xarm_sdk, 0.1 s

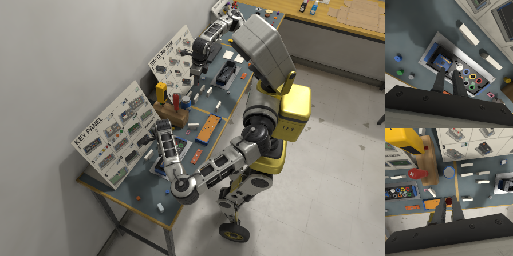R 370 -140 1090, 7 -2 -100, -4 -100 1, 15. L 408 205 922, 0 0 -100, 26 -97 0, 18. Base. Camera 121 806 1960, 17 -60 -78, -96 -29 2
right.set_servo_cartesian([369.6, -139.8, 1089.8, 179.3, -3.9, -2.4])
right.set_gripper_position(118)
left.set_servo_cartesian([407.9, 205.5, 922.2, -179.8, 0.2, 15.0])
left.set_gripper_position(142)
base.move(0.0, 0.0, 0.0)

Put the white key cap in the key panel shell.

right.set_servo_cartesian([376.9, -91.7, 1057.6, 179.5, -7.5, -4.0])
right.set_gripper_position(73)
left.set_servo_cartesian([393.6, 265.2, 926.8, -179.8, 0.2, 4.6])
left.set_gripper_position(258)
